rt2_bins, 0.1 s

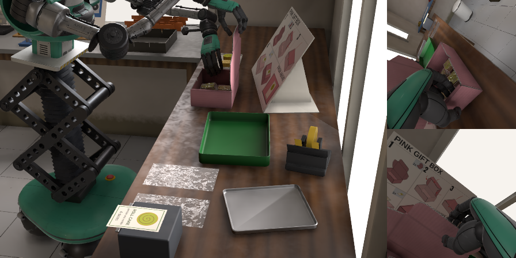R 667 58 1009, 28 1 -96, 95 12 28, 24, tips 15 27 125, 21 66 125, 4 66 125, -12 67 121, -27 69 109. L 567 156 815, 32 -5 -94, -1 100 -6, 28, tips 15 -25 124, 21 -68 125, 4 -68 125, -12 -69 122, -27 -71 109. Base. Camera 967 -1565 1481, -24 85 -46, 97 26 -2

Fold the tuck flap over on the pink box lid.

0 128 128 128 128 128 128 217 128 129 128 128 127 128 128 127 128 128 127 128 128 127 128 128 128 128 128 128 128 203 128 127 128 128 129 128 128 129 128 128 129 128 128 129 128 128 128 128
